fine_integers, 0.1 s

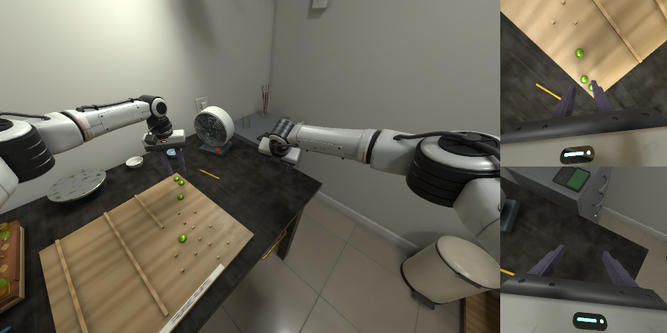R 689 -22 86, 52 0 -85, -22 -97 -14, 96. L 602 366 82, -1 0 -100, -37 93 0, 39. Base. Camera 154 11 530, 75 10 -65, 14 -99 0
68864,-2160,8636,-29303,3809,-8288,9606,60194,36578,8244,5861,-30799,-18,3883,0,0,0

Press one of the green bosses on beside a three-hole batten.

68862,-2146,8642,-29297,3815,-8286,9606,60212,36696,8307,5875,-30855,-4,3883,0,0,1
